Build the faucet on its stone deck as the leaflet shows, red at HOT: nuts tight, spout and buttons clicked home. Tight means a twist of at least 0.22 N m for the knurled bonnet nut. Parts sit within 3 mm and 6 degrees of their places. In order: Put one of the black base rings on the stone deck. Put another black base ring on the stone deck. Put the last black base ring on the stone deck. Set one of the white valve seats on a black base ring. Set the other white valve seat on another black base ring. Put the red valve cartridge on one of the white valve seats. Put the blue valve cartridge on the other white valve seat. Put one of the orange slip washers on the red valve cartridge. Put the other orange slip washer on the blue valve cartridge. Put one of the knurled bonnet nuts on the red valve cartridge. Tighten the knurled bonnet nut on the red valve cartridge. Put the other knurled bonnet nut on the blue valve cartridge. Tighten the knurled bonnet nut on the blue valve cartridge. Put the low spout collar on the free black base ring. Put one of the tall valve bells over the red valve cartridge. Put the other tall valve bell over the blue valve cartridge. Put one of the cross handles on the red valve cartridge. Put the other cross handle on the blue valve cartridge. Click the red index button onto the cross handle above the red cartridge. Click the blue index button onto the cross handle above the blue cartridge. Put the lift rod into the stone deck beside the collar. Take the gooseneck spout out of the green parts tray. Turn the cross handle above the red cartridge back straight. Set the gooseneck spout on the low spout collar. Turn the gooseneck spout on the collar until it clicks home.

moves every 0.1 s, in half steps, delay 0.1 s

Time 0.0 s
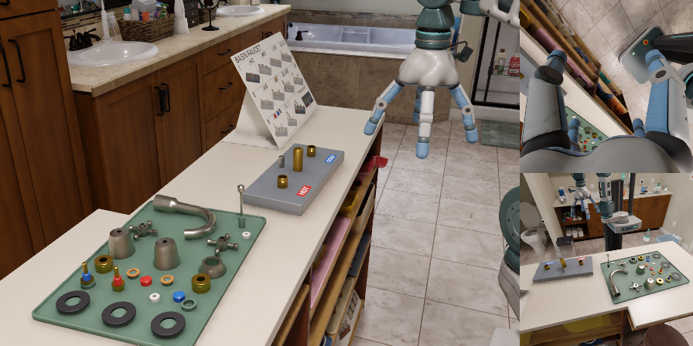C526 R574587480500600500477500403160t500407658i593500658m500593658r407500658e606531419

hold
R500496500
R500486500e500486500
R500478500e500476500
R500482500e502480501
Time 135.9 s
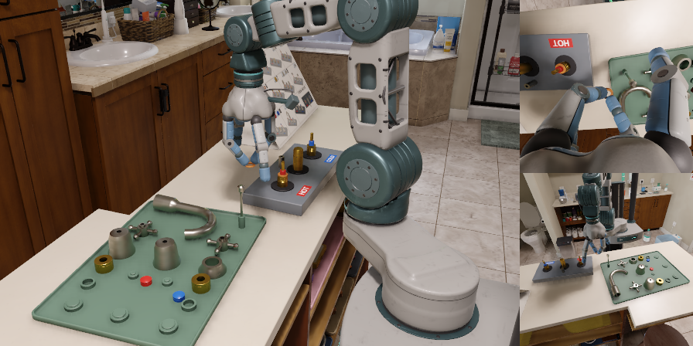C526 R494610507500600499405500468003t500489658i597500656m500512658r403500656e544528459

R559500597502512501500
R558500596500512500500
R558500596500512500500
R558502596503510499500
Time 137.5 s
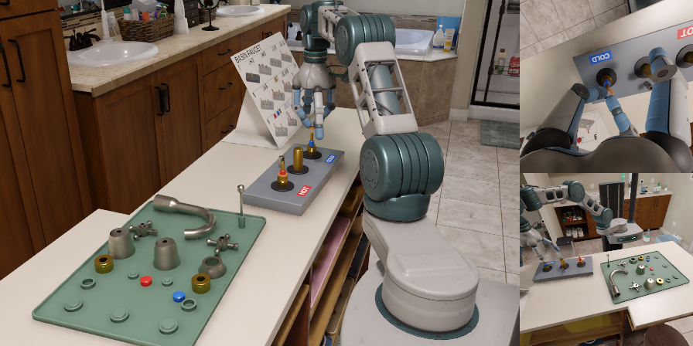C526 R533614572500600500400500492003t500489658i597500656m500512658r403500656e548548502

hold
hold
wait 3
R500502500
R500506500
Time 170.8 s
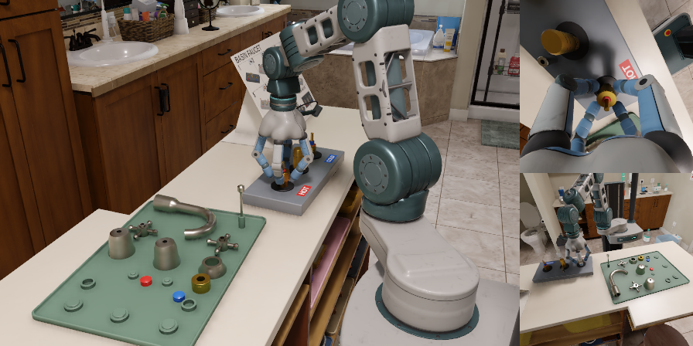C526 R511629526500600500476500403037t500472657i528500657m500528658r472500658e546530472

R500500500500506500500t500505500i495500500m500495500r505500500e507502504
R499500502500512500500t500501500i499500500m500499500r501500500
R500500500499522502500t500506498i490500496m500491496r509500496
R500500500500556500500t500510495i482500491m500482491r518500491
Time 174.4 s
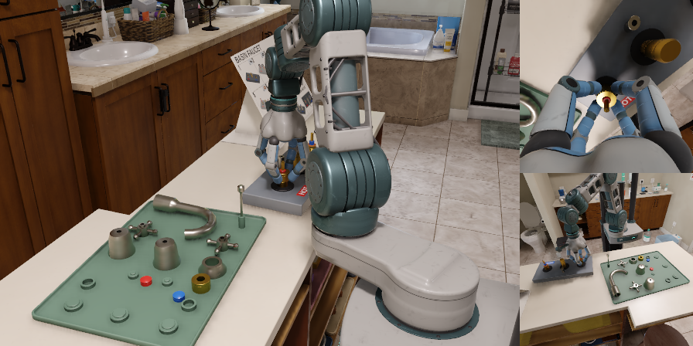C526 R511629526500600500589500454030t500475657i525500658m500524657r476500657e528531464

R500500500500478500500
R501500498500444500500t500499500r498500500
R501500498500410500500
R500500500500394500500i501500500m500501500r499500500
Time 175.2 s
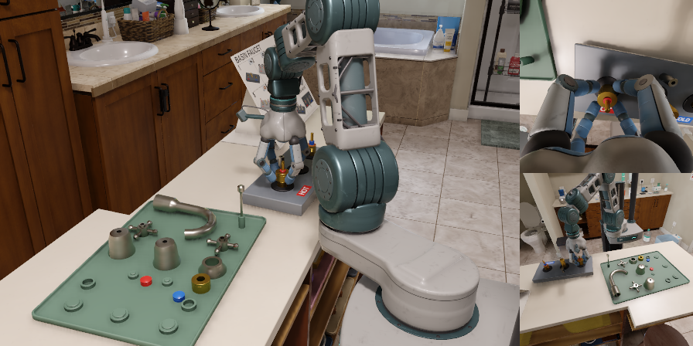C526 R511629525500600501581499559037t500472657i529500658m500528657r472500657e531530465

R500500500498392499500t500498501m500501500r499500500
R500500500499392502500t500499500m500501500r499500500e522498509
R500500500499390502500m500501500
R502500501500390500500r499500500
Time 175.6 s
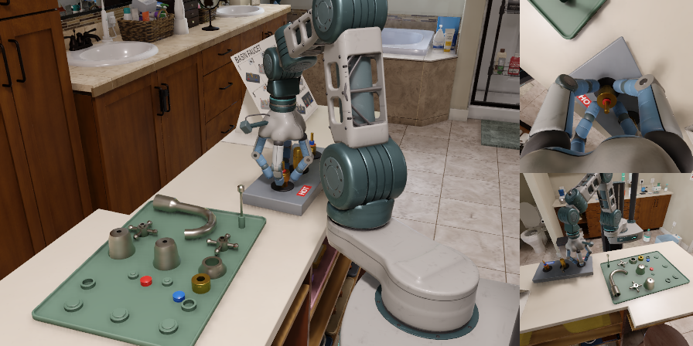C526 R511630525500600500513500599040t500470658i529500658m500529657r471500657e534530466

R500500500500390500500
R500500500500390500500
R502500501498392499500
R500500500498392499500
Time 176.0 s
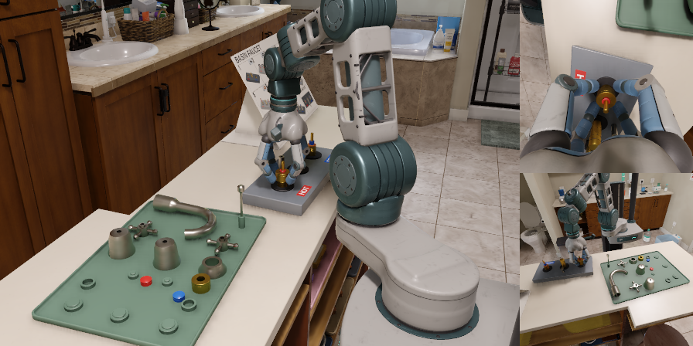C526 R511630526500600501436499577040t500470657i529500658m500530657r470500657e538530468

R498500499500390500500
R500498500500390500500
R500498500500390500500
R500500500500390500500
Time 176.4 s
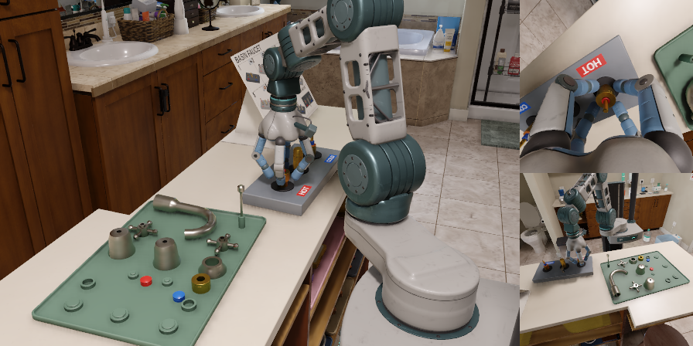C526 R511629526500600500400500507040t500470657i529500658m500530657r470500657e541530469

R500500500500392500500
R500500500500392500500
R500500500500390500500
R500500500500390500500
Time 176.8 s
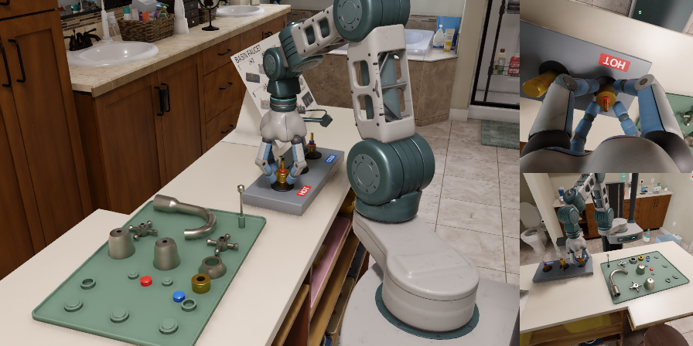C526 R511629526500600500427500432040t500470657i529500658m500530657r470500657e544530471

R500500500500398500500
R500500500500436500500
hold
hold
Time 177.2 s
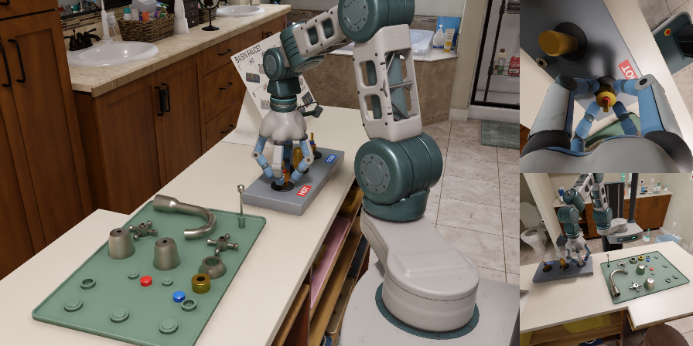C526 R511630526500600500477500403040t500470657i529500658m500530657r470500657e546530472

R500500500500500500500
hold
hold
R500500500500502500500t500505500i495500500m500495500r505500500
R500500500500504500500
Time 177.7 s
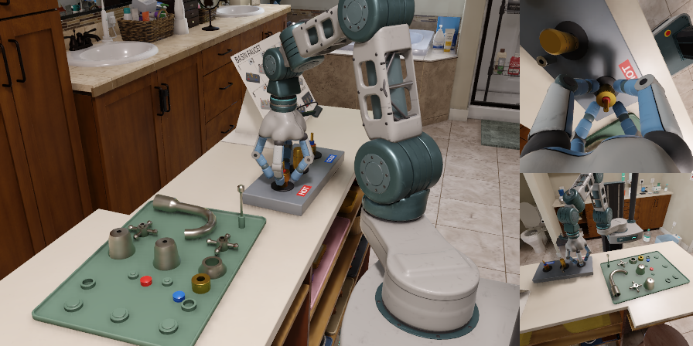C526 R511630526500600500477500403040t500470657i529500658m500530657r470500657e546530472

R500500500500506500500t500505500i495500500
R500500500500506500500t500505500i495500500m500495500r505500500
R499500497500510500500t500502499i496500498m500497499r503500499
R499500497500522500500t500507496i488500494m500489495r511500495
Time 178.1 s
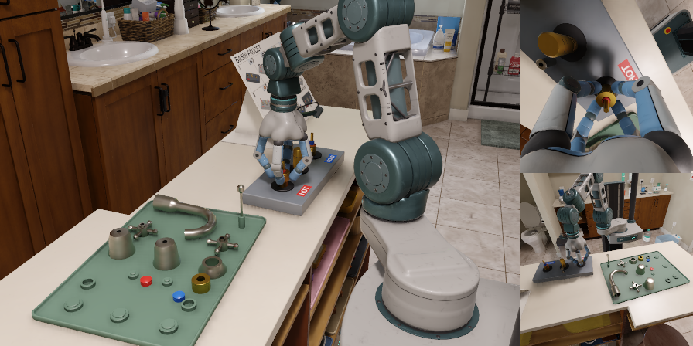C526 R511630526500600500473500404030t500475658i525500658m500525658r475500658e546530472

R498500499500556500500t500512494i481500490m500482491r518500491
R500498500500590500500t500516492i477500488m500478488r523500488
R500498500500606500500m500479489r522500489
R501498498500610500500e494500494
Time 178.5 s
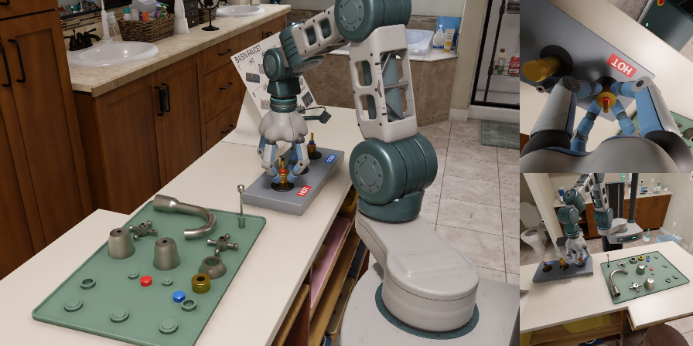C526 R511630526500600500431500427027t500477656i523500657m500523656r477500657e545530471

R501496498500610500500r521500489
R501496498500610500500
R499498497500610500500
R499496497500610500500
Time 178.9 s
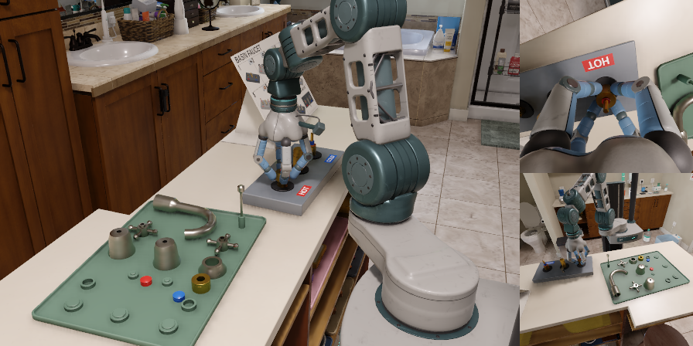C526 R511630526500600500400500500027t500477656i523500657m500523656r477500657e543530470

R499496497500610500500
R499496497500610500500
R499496497500610500500
R499496497500610500500
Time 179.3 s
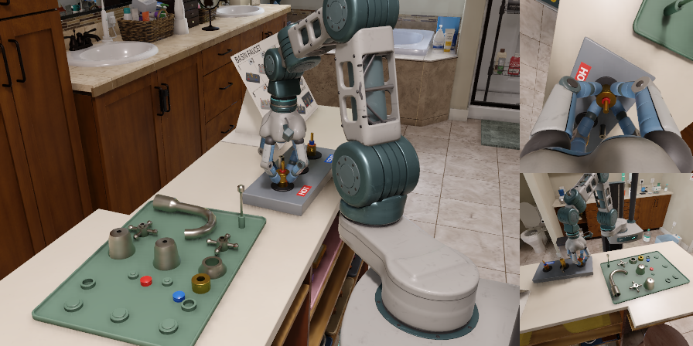C526 R511630526500600501432499573027t500477656i523500657m500523656r477500657e539530468

R499496497500610500500
R499496497500608500500
R499496497500608500500
R499496497500610500500
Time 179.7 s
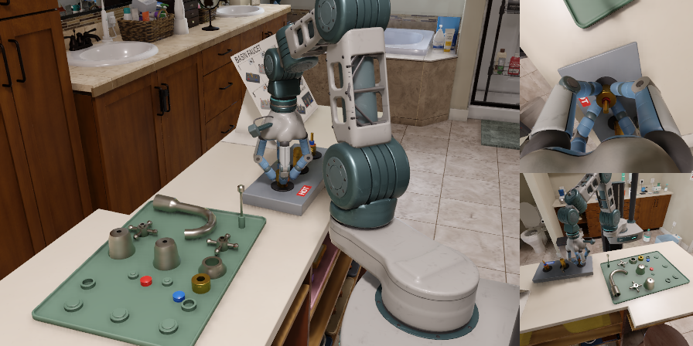C526 R511630526500600501506499600027t500477656i523500657m500523656r477500657e535530467

R499496497500610500500
R499496497500610500500
R499496497500610500500
R499496497500610500500
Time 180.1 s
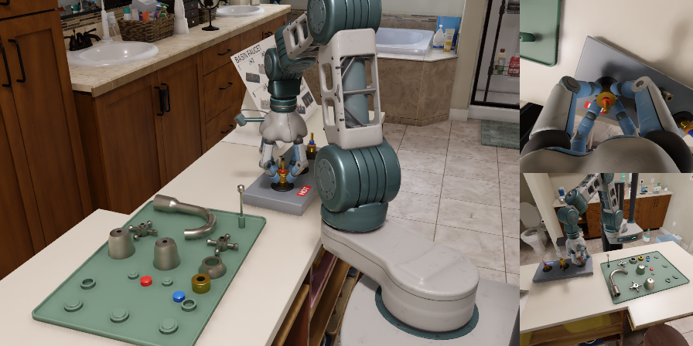C526 R511630526500600500577500564027t500477656i523500657m500523656r477500657e532530466

R499496497500608500500
R499496497500608500500
R499496497500610500500e494500494
R499496497500602500500
